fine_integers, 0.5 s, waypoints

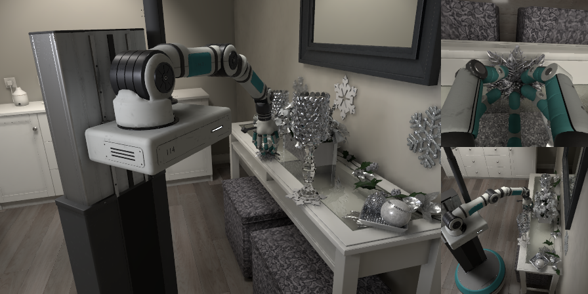R 17 752 39, 0 12 -99, 10 99 12, 27, tips 0 -28 147, 23 -3 143, 10 15 143, -11 16 143, -33 -4 146. Camera 626 -556 558, -52 79 -33, 84 53 -5
1710,75201,3891,-1575,-31299,-1958,2729,0,-2773,14674,2280,-268,14341,1047,1472,14263,-1116,1555,14259,-3262,-431,14592

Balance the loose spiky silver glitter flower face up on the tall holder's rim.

1367,74987,5091,-1521,-31230,-2206,1305,0,-2061,14317,1772,-586,14232,1018,1451,14246,-1151,1573,14257,-1982,-653,14290
